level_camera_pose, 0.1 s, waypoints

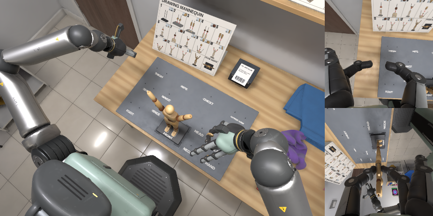R 108 676 131, -41 87 28, -55 1 -83, 5, tips 0 -12 144, 23 88 141, 0 10 146, -23 89 140. L -228 785 564, 28 87 41, 83 0 -56, 26, tips 0 23 129, 23 -100 132, 0 -21 131, -23 -103 129. Base. Camera 1049, -8 94 32, 100 9 0
R527669283459587528445501417005t500500500i500500500m500500500r500500500 L443696391528587541583500444026t500500500i500500500m500500500r500500500 B500500500

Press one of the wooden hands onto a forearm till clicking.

R521653288458586528445501416000t500511495m500481491r500501499 L443696391529587541583499444027i500496496r500501501
